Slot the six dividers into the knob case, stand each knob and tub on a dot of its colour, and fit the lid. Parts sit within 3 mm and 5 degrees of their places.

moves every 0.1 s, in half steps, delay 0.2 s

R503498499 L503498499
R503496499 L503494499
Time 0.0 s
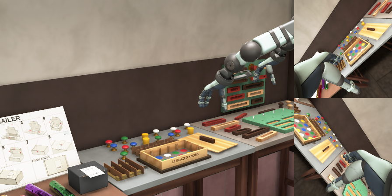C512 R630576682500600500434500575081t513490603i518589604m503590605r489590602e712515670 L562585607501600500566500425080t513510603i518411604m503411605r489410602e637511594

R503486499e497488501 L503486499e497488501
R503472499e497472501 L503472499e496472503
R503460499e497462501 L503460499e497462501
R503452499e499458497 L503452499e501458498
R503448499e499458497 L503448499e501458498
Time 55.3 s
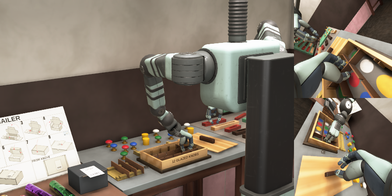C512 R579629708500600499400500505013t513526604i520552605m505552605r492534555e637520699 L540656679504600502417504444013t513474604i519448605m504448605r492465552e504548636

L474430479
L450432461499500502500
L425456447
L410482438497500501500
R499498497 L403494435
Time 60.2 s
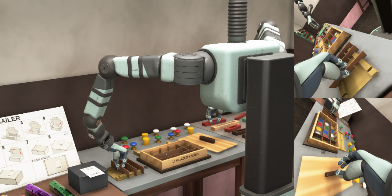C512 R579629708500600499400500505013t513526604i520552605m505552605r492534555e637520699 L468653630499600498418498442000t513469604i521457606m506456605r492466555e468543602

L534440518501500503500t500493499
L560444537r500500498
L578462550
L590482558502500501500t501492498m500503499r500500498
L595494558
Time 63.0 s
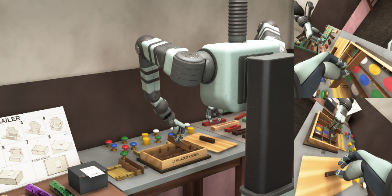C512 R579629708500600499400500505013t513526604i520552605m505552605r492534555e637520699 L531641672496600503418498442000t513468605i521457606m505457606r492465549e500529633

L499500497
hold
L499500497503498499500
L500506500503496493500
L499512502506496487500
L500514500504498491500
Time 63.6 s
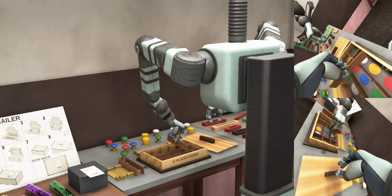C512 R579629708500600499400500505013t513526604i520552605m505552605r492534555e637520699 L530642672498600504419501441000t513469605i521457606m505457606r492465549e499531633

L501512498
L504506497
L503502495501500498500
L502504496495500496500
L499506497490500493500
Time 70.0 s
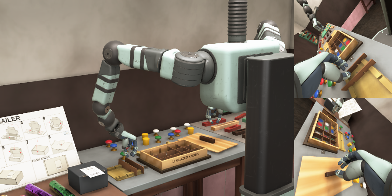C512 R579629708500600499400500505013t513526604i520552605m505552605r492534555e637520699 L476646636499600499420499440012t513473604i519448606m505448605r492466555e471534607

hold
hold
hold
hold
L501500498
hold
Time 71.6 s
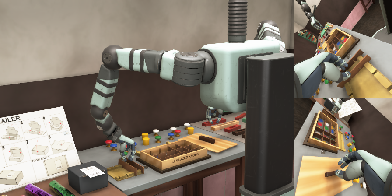C512 R579629708500600499400500505013t513526604i520552605m505552605r492534555e637520699 L476647636499600499420499440012t513473604i519448606m505448605r492466555e471536607

L502534496500504500500
L499528497
L501516498
L502504496
hold
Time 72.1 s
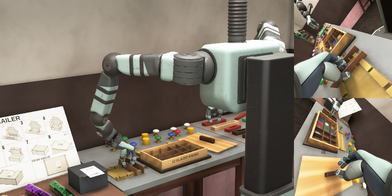C512 R579629708500600499400500505013t513526604i520552605m505552605r492534555e637520699 L476655635499600498418498442012t513473604i519448606m505448605r492466555e471543607

hold
Lt500499500i500503500m500502500
Lt500496500i500506500m500505500
hold
Lt500496500i500506500m500505500
Lt500496500i500506500m500505500
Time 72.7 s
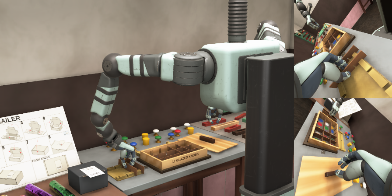C512 R579629708500600499400500505013t513526604i520552605m505552605r492534555e637520699 L476655635499600499418498442006t513471604i520452606m505452605r492466555e471543607

Lt500496500m500505500
Lt500498500m500502500
L501492498t500496498i499503498m500501498
L501482498t501493497i499504498m500502498r500500497
L503462499t501491497m500503498
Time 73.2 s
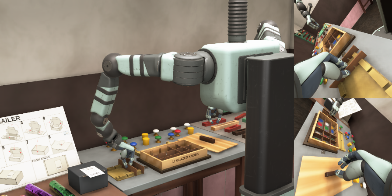C512 R579629708500600499400500505013t513526604i520552605m505552605r492534555e637520699 L476655635499600499418498442000t513469605i520456606m505456606r492466555e471543607

L510442502t501492498i499505499
L537438520499500502500r500500498
L565446539501500503500m500504499r500500498
L585464553
L595484558502500501500r500499498
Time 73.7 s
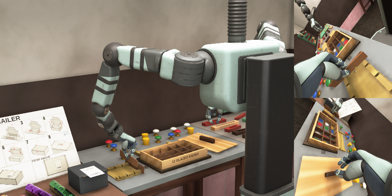C512 R579629708500600499400500505013t513526604i520552605m505552605r492534555e637520699 L481642639498600499419498442000t513468604i520457606m505456605r492466552e475528611

L598496559504500502500e540492543
L596500558505500503500
L595500558
L590502553502500501500
L573508543
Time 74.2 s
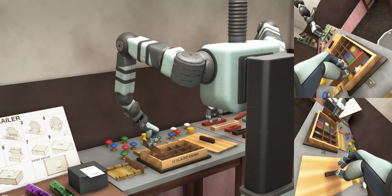C512 R579629708500600499400500505013t513526604i520552605m505552605r492534555e637520699 L506639655496600502419498442000t513468605i520457606m506456606r492465550e487525623

L551512528503500499500
L525508514
L504502502502500501500
hold
hold
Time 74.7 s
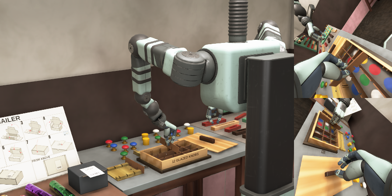C512 R579629708500600499400500505013t513526604i520552605m505552605r492534555e637520699 L521641665496600503419498442000t513468605i520457606m506456606r492465549e494528629

hold
L501498498
hold
hold
hold
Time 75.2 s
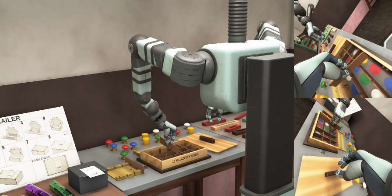C512 R579629708500600499400500505013t513526604i520552605m505552605r492534555e637520699 L521641665495600503419498442000t513468605i520457606m506456606r492465549e494528629

hold
hold
L497500496
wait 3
L499500497503494495500
L499502497506490492500t502492498i500503499r500500499
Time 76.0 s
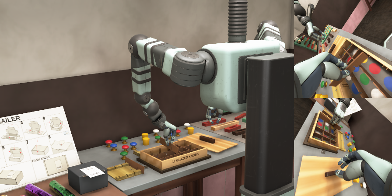C512 R579629708500600499400500505013t513526604i520552605m505552605r492534555e637520699 L520642665495600503419498442000t513468605i520457606m506456606r492465549e494528629

L499502497507490490500
L499502497504492491500
L499500497503496495500
L501500498
hold
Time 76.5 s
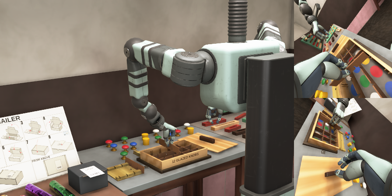C512 R579629708500600499400500505013t513526604i520552605m505552605r492534555e637520699 L520642665503600507423506436000t513468605i521457606m506456606r492465549e489531627

hold
hold
L501502498501498503500
L504506500500498504500
L504508500
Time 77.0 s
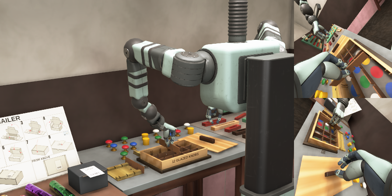C512 R579629708500600499400500505013t513526604i520552605m505552605r492534555e637520699 L520643665502600507424506436000t513468605i521457606m506456606r492465549e490532627

L503510499
L502506496
L501502494500498500500
L500504496495498496500
L498506499492500494500
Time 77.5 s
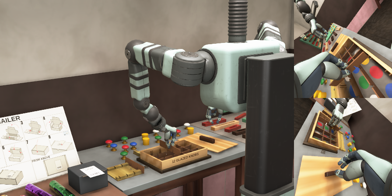C512 R579629708500600499400500505013t513526604i520552605m505552605r492534555e637520699 L521645665500600507424505435000t513468605i521457606m506456606r492465549e490533628

L498504499494500495500
hold
L499498497500500500500
hold
hold
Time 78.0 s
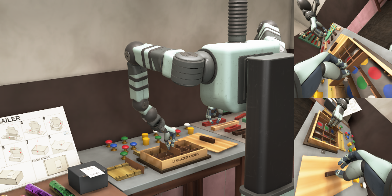C512 R579629708500600499400500505013t513526604i520552605m505552605r492534555e637520699 L521646665504600502425504434000t513468605i521457606m506456606r492465549e490535628

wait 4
L501500498500502500500
L499502497
L499506497
L499510497
L499510497
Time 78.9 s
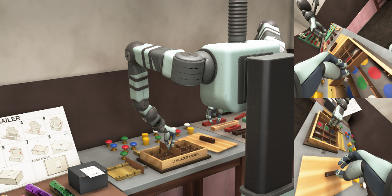C512 R579629708500600499400500505013t513526604i520552605m505552605r492534555e637520699 L521647665504600502424504435000t513468605i521457606m506456606r492465549e490535628

L499510497
hold
hold
hold
hold
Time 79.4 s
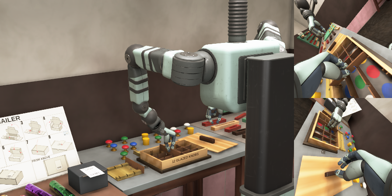C512 R579629708500600499400500505013t513526604i520552605m505552605r492534555e637520699 L521649665504600502424504435000t513468605i521457606m506456606r492465549e490537628

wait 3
L500516500t502485494i498506498m499507496
L500530500500502500500t503477489i497510496m499510494
L498530499t504473487i496512495m498512493
L498522499t504474487r500499499
L500514500m497512493
